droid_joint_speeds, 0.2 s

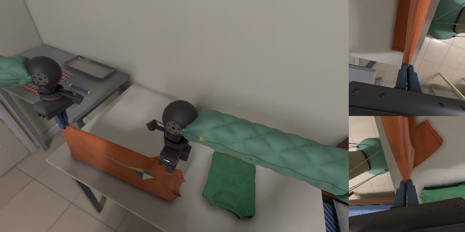R joints 97 39 -94 126 -80 87 -3, 558 -54 191, -11 0 -99, 99 -1 -11, 4. L joints 110 73 -109 129 99 -90 -35, 556 365 192, -11 0 -99, -99 0 11, 4. Torso joints 589. Base. Camera 287 -124 711, 67 20 -71, 37 -93 9

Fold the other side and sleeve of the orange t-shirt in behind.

[-0.04, 0.00, 0.02, -0.13, 0.08, 0.01, -0.13, 0.97, -0.03, -0.11, -0.02, -0.16, 0.10, -0.05, -0.05, 1.00, 0.001, 0.000, 0.000, 0.00]
